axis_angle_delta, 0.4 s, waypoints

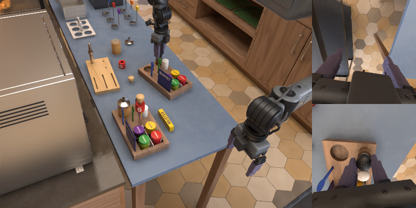R 225 -414 99, 0 0 -100, -84 -54 0, 33. L 254 298 179, 0 0 -100, 0 -100 0, 94. Base. Camera 698 591 851, -30 -64 -71, -92 38 5

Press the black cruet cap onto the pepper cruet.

right position: -0.1 0.0 -1.4; gripper: 0.1
left position: 0.0 0.0 0.0
base: 0.0 0.0 0.0
